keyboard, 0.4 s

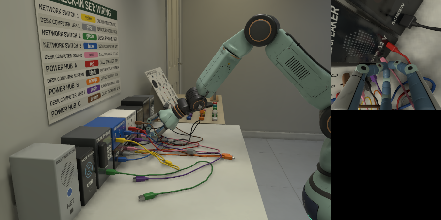R -77 346 1082, -79 60 14, 59 80 -11, 3, tips 0 -4 143, 8 8 145, -9 8 146. Base. Camera 381, 0 22 98, 100 1 0

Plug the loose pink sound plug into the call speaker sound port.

> d4 r1 s1 x3 thumb 0 -1 1
